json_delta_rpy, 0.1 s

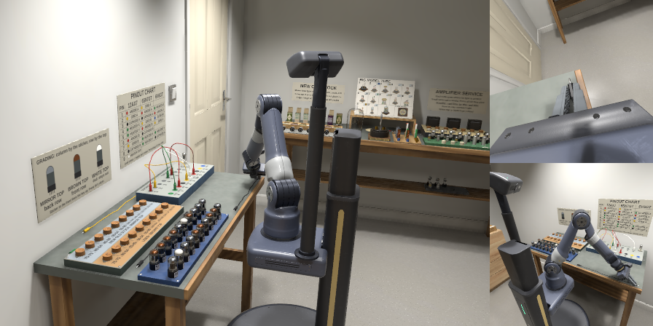R 265 -499 15, -1 -74 -67, -100 1 0, 10. Base. Camera -168 1675 767, 21 -93 -29, -97 -23 3

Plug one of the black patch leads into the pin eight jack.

{"arm": {"position": {"x": -0.4, "y": -0.4, "z": 6.0}, "rotation": {"roll": 1.4, "pitch": -0.8, "yaw": -0.8}, "grip": 0.00}}
